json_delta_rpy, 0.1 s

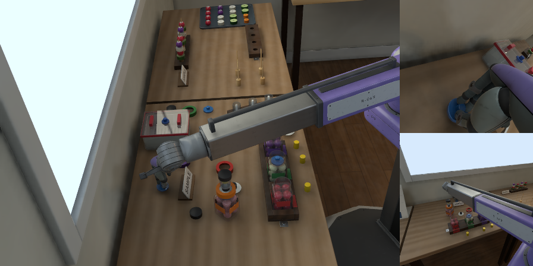R 853 -150 33, 0 0 -100, 6 -100 0, 6, tips 15 34 122, 24 56 122, 6 54 122, -8 30 72, -16 31 63. Base. Camera 1009 879 1071, -22 -74 -64, -93 35 -9

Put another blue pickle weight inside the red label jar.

{"arm": {"position": {"x": -8.5, "y": 3.1, "z": 16.5}, "grip": 0.00, "ring": {"ring_x": 0.1, "ring_y": -0.3, "ring_z": -1.1}, "little": {"little_x": -0.2, "little_y": 0.4, "little_z": -1.4}}}
